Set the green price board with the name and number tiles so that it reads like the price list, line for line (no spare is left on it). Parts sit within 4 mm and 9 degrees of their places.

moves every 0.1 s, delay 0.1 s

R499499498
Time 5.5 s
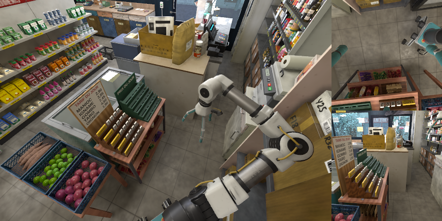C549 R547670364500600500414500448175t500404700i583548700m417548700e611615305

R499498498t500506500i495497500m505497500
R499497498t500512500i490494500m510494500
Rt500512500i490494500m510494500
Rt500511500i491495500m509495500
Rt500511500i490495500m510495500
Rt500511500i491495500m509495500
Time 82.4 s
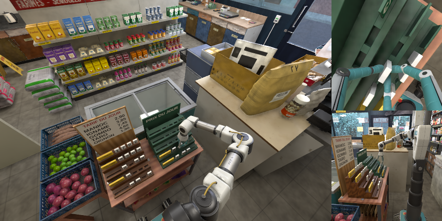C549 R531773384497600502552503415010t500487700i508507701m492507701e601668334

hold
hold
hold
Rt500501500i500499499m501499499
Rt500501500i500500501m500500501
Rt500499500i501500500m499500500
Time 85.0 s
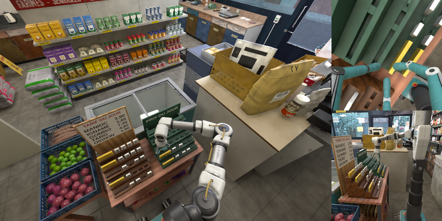C549 R486753364495600507551509415029t500479700i518511700m483510700e577669351

R431491475502500502500
R435498477502500501500
R442507479502500501500
R458520484502500501500
R474529488
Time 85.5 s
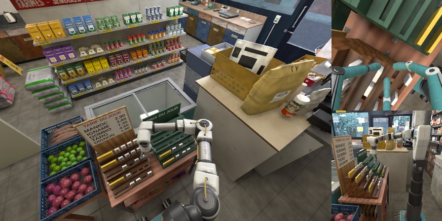C549 R458751355494599510551512415029t500479700i518511700m483510700e548672359

R488531493
R496528495
R499518498
R499510498
R499503499
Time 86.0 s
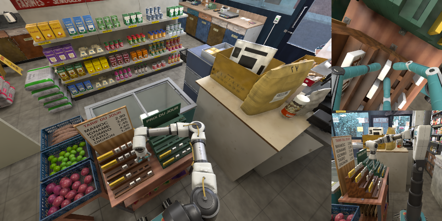C549 R454762353493599511551513415029t500479700i518511700m483510700e545677359

hold
hold
hold
Rt500510500i490494500m510494500
hold
hold
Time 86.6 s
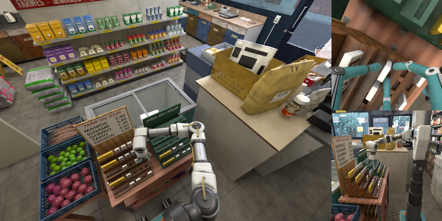C549 R454763353493599511551513415017t500485700i513508700m488508700e545677359

Rt500507499i492495498m507495499
Rt500510498i489492497m509493497
Rt500513497i487490495m512490496
Rt500515495i486488494m513489494
Rt500517493i486487493m513488493
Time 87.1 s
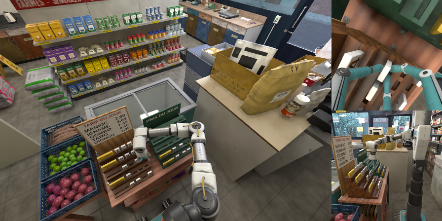C549 R454763353493599511551513415011t500486701i509506701m491506701e545677359

Ri487486493m513487493
hold
hold
R500491499
R500483499
R502469500
